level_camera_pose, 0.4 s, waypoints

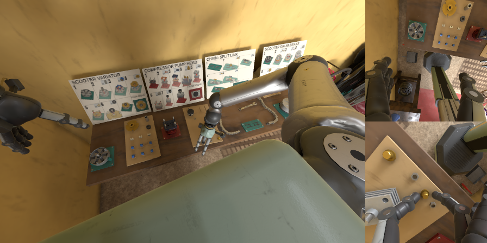R 141 712 329, -3 100 -8, -44 -8 -90, 22, tips 0 -21 145, 23 103 129, 0 19 146, -23 98 133. L -370 319 165, 0 100 0, 92 0 39, 126, tips 0 76 145, 23 -74 147, 0 -74 147, -23 -74 147. Base. Head -23 57. Camera 740, 0 84 54, 100 0 0
R535678332497600492456492410022t500500500i500500500m500500500r500500500 L408580291500600500592500539126t500500500i500500500m500500500r500500500 B500500500 E500500

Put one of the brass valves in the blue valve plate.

R535678332497600492456492410008t500506500m500492500r500505495
